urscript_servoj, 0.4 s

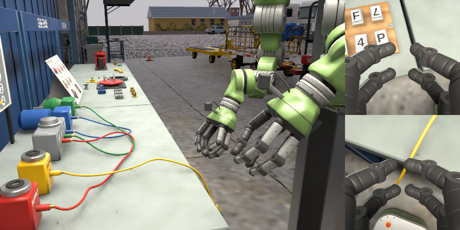R joints -49 -29 71 65 10 -89 143, 452 128 60, 54 21 -82, 37 -93 1, 7, tips 18 -13 145, 18 10 144, -18 10 144, -18 -10 144. L joints 51 -15 85 49 78 -121 78, 495 480 199, 62 -16 -77, -25 -97 0, 16, tips 18 16 147, 18 -16 147, -18 -16 147, -18 16 146. Torso joints 737. Base. Camera 729 932 427, -20 -94 -28, -98 21 -1
servoj([-0.8554, -0.5115, 1.2341, 1.1327, 0.1749, -1.5511, 2.4961]) # right
rq_move(241) # right
set_thumb([0.018, -0.013, 0.145]) # right
set_index([0.018, 0.010, 0.144]) # right
set_middle([-0.018, 0.010, 0.144]) # right
set_ring([-0.018, -0.010, 0.144]) # right
servoj([0.8966, -0.2603, 1.4785, 0.8594, 1.3622, -2.1199, 1.3643]) # left
rq_move(222) # left
set_thumb([0.018, 0.016, 0.147]) # left
set_index([0.018, -0.016, 0.147]) # left
set_middle([-0.018, -0.016, 0.147]) # left
set_ring([-0.018, 0.016, 0.146]) # left
set_torso([0.737])
set_base([0.000, 0.000, 0.0000])

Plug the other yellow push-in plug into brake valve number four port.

servoj([-0.8247, -0.4038, 1.1176, 1.0315, 0.1331, -1.3992, 2.4334]) # right
rq_move(211) # right
set_thumb([0.018, -0.019, 0.147]) # right
set_index([0.018, 0.019, 0.147]) # right
set_middle([-0.018, 0.019, 0.147]) # right
set_ring([-0.018, -0.019, 0.147]) # right
servoj([0.8973, -0.2620, 1.4802, 0.8600, 1.3642, -2.1215, 1.3648]) # left
set_middle([-0.018, -0.016, 0.146]) # left
set_base([0.000, 0.000, -0.0001])
